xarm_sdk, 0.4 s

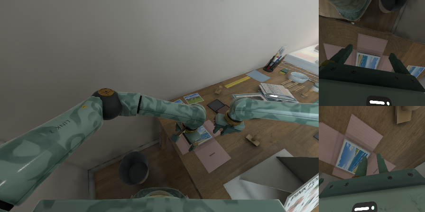R 411 -316 64, 0 3 -100, -32 -95 -3, 28. L 374 -125 67, 0 0 -100, 90 44 0, 107. Base. Head 0 50. Camera 155 0 588, 64 0 -77, 0 -100 0
right.set_servo_cartesian([411.2, -315.7, 64.3, -178.2, 0.6, -18.4])
right.set_gripper_position(214)
left.set_servo_cartesian([374.3, -125.0, 66.5, -179.8, 0.1, 116.3])
left.set_gripper_position(828)
base.move(0.0, 0.0, 0.0)
head.move(0.0, 50.0)

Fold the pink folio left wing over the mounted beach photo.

left.set_servo_cartesian([372.5, -123.6, 42.4, -180.0, 0.2, 116.3])
base.move(0.3, -0.1, 0.0)
